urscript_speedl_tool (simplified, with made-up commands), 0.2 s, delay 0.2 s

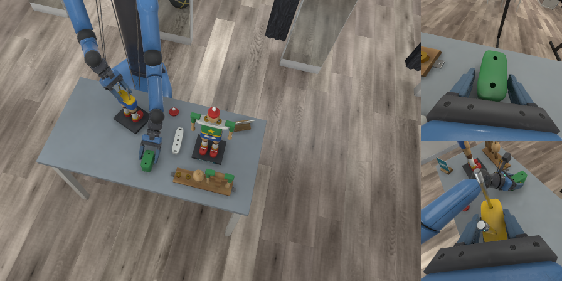R -351 1408 943, 58 70 -42, -58 0 -81, 51. L -235 1596 683, -18 56 -81, -98 0 22, 71. Base. Camera 1637, 5 89 45, 100 -5 0

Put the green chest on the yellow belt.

right: speedl(in_tool([0.000, 0.000, 0.000, 0.00, 0.00, 0.00]), a=5)
right: rq_move(143)
left: speedl(in_tool([-0.003, -0.001, 0.002, 0.00, 0.00, 0.00]), a=5)
left: rq_move(136)
set_base([0.000, 0.000, 0.00])
